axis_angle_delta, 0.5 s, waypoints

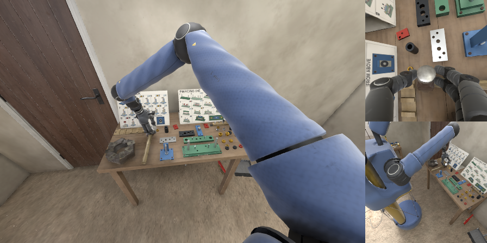R 852 27 900, 10 -33 -94, -95 26 -19, 37, tips 0 -30 176, 15 28 178, -15 30 177. Base. Head -14 38. Camera 142 -20 1500, 76 -19 -62, -24 -97 0

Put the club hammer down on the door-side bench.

position: -0.2 -2.7 -1.6; rotation: 0.98 -0.18 0.06 21.6; gripper: 2.2; thumb: 0.0 2.5 -1.0; index: 0.0 -2.1 -0.7; middle: 0.0 -2.2 -0.6
base: 0.0 0.0 0.0
